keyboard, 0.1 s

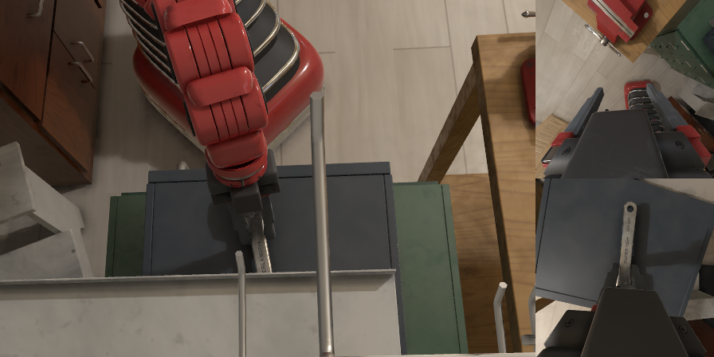R -72 811 209, 6 94 -33, -98 0 -18, 23. L 338 719 645, 0 100 0, -70 0 -72, 80. Camera 844, -7 94 33, 100 7 0

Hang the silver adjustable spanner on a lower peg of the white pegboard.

R> r7 w4 x23 L> w1
